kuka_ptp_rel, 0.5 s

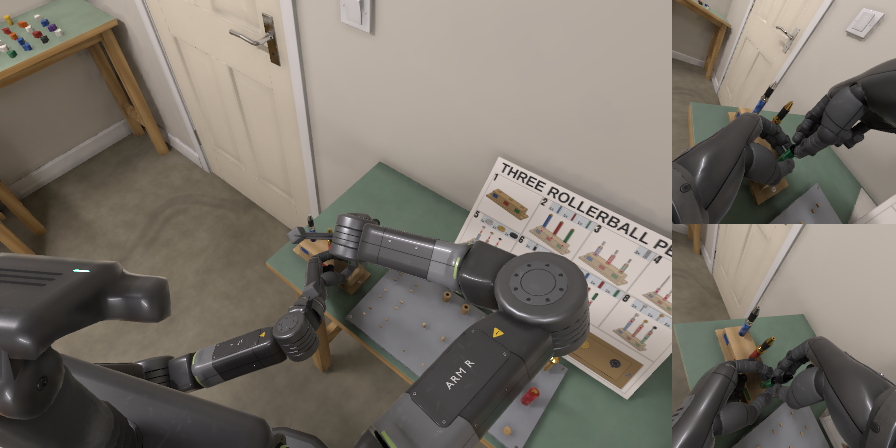R joints 111 36 -118 111 57 -55 79, 515 -106 94, 0 0 -100, 98 20 0, 8, tips 15 32 125, 24 56 126, 6 55 126, -10 40 66, -21 39 59. L joints 25 -1 -58 97 -48 -68 142, 511 -101 57, 73 -61 -31, -65 -76 0, 9, tips 15 -34 124, 24 -57 125, 6 -58 125, -11 -43 56, -22 -42 51. Torso joints 244. Base. Camera 17 -259 868, 57 21 -79, 29 -96 -5

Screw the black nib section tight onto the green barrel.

R: PTP_REL {A1 -3.76, A2 -15.65, A3 5.49, A4 -12.05, A5 12.75, A6 -34.73, A7 44.79}
R: GRIP(0.0)
R: SET_thumb({thumb_x 1.7, thumb_y 16.4, thumb_z -6.7})
R: SET_index({index_x -1.6, index_y -9.2, index_z -4.1})
R: SET_middle({middle_x -0.6, middle_y -8.9, middle_z -5.0})
R: SET_ring({ring_x 0.2, ring_y 0.0, ring_z -4.8})
R: SET_little({little_x 0.9, little_y 0.5, little_z -4.0})
L: PTP_REL {A1 0.05, A2 -0.16, A3 0.17, A4 0.40, A5 0.06, A6 -0.18, A7 -0.54}
L: GRIP(0.0)
SET_torso({t1 -2.4})
